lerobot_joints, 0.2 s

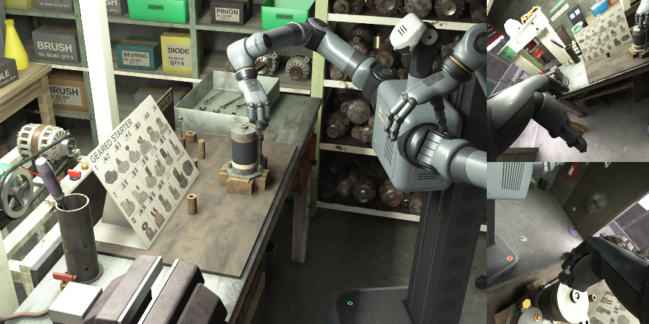R joints 101 72 -75 104 144 -73 -53, 492 -81 1026, -1 3 -100, -25 97 3, 8, tips 17 36 123, 25 60 125, 6 59 125, -13 40 65. L joints -66 83 136 114 126 -115 25, 208 422 1249, 0 1 -100, -100 0 0, 96, tips 17 13 122, 29 -106 123, 6 -107 125, -18 -107 121. Torso joints 516. Base. Camera 675 1584 1848, -7 -87 -49, -100 8 -1
{"right_j1.pos": 101.4, "right_j2.pos": 72.4, "right_j3.pos": -75.3, "right_j4.pos": 103.7, "right_j5.pos": 143.7, "right_j6.pos": -73.1, "right_j7.pos": -52.7, "right_grip.pos": 8, "right_thumb_x.pos": 16.8, "right_thumb_y.pos": 35.6, "right_thumb_z.pos": 123.3, "right_index_x.pos": 24.7, "right_index_y.pos": 60.0, "right_index_z.pos": 124.7, "right_middle_x.pos": 5.6, "right_middle_y.pos": 59.3, "right_middle_z.pos": 124.9, "right_ring_x.pos": -13.1, "right_ring_y.pos": 40.2, "right_ring_z.pos": 65.0, "left_j1.pos": -65.6, "left_j2.pos": 83.1, "left_j3.pos": 136.2, "left_j4.pos": 114.3, "left_j5.pos": 125.6, "left_j6.pos": -115.2, "left_j7.pos": 24.5, "left_grip.pos": 100, "left_thumb_x.pos": 16.9, "left_thumb_y.pos": 12.7, "left_thumb_z.pos": 122.0, "left_index_x.pos": 29.1, "left_index_y.pos": -106.0, "left_index_z.pos": 123.5, "left_middle_x.pos": 5.6, "left_middle_y.pos": -106.9, "left_middle_z.pos": 124.6, "left_ring_x.pos": -18.0, "left_ring_y.pos": -107.0, "left_ring_z.pos": 121.0, "t1.pos": 515.5, "forward.pos": 0.0, "left.pos": 0.0, "turn_left.pos": 0.0}

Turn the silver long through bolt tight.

{"right_j1.pos": 107.4, "right_j2.pos": 81.5, "right_j3.pos": -81.9, "right_j4.pos": 117.7, "right_j5.pos": 133.0, "right_j6.pos": -56.1, "right_j7.pos": -25.4, "right_grip.pos": 0, "right_thumb_x.pos": 17.8, "right_thumb_y.pos": 46.5, "right_thumb_z.pos": 119.7, "right_index_x.pos": 24.7, "right_index_y.pos": 55.5, "right_index_z.pos": 122.8, "right_middle_x.pos": 5.6, "right_middle_y.pos": 53.0, "right_middle_z.pos": 121.9, "right_ring_x.pos": -13.1, "right_ring_y.pos": 40.2, "right_ring_z.pos": 62.1, "left_j1.pos": -65.6, "left_j2.pos": 83.3, "left_j3.pos": 136.3, "left_j4.pos": 114.1, "left_j5.pos": 125.4, "left_j6.pos": -115.2, "left_j7.pos": 24.5, "left_grip.pos": 100, "left_thumb_x.pos": 16.9, "left_thumb_y.pos": 12.7, "left_thumb_z.pos": 122.0, "left_index_x.pos": 29.1, "left_index_y.pos": -106.0, "left_index_z.pos": 123.5, "left_middle_x.pos": 5.6, "left_middle_y.pos": -106.9, "left_middle_z.pos": 124.6, "left_ring_x.pos": -18.0, "left_ring_y.pos": -107.0, "left_ring_z.pos": 121.0, "t1.pos": 514.7, "forward.pos": 0.0, "left.pos": 0.0, "turn_left.pos": 0.0}
